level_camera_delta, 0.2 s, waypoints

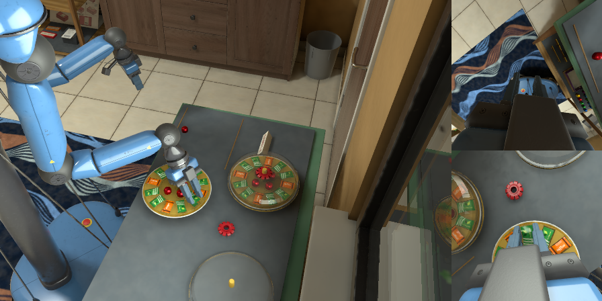R -94 1120 814, 33 88 -33, -72 0 -70, 26. L -338 1090 1332, 19 98 9, 51 -2 -86, 30. Base. Camera 1211, 0 74 67, 100 0 0

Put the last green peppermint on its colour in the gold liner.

R500505501500500500498 L500500500 B500500500
